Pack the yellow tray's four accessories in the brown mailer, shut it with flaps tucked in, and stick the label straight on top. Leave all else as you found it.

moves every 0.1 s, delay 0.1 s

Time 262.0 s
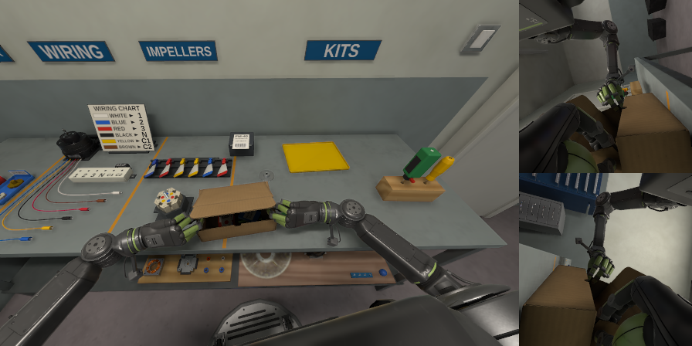C546 R509615325425530559434464434001t513539622i521552625m506558623r490543556l478542550e606607255 L453615315553531579417535543003t513462621i523446625m506443622r490457556l478458551e383603219 E488546

R500499499t508503499i501488495m500499499 L499496496499501500500t501520502i501481500m500480502r500502504l501502503
Rt507503500i499489495 L495491492496500500500t502537502i502463498m500472503r500501503l500501503
Rt506503499m499499499 L491486487492499499500t502540502i499462500m500466503r500502507l500501504
Rt505503500 L490481486487497500500t501530500i499467499m500470501r500500504l500501502
Ri497490496m500501500 L490477488485494502500i499483500m500481500r500501503l501502504
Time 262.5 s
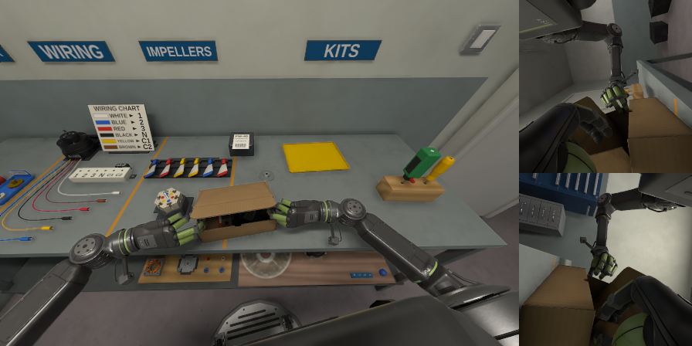C546 R509615325425530559434464434002t514538622i524552625m506558623r490543556l478542550e607607256 L450611310553537576417539539078t515501625i524408625m506409626r490459561l478459555e378596215 E488546

L491476490484493503500r500500502l501501504
L492476491484493503500r500500502e476450498
Rt505502500i497490496 L492476492484492504500r500500502e478445499
L493476492484492504500r500500502
L495475492484492503500
